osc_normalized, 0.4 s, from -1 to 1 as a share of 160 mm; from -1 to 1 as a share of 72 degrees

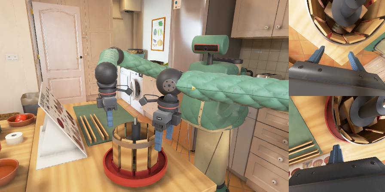R 842 65 159, -2 5 -100, 31 95 4, 0. L 756 292 156, 2 -5 -100, -94 -35 0, 76. Base. Camera 1150 674 476, -60 -75 -28, -79 62 2

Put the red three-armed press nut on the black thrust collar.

[0.001, -0.015, -0.004, 0.000, 0.000, 0.000, 1.00, 0.004, -0.019, 0.008, 0.000, 0.000, 0.000, -0.39, 0.000, 0.000, 0.000]
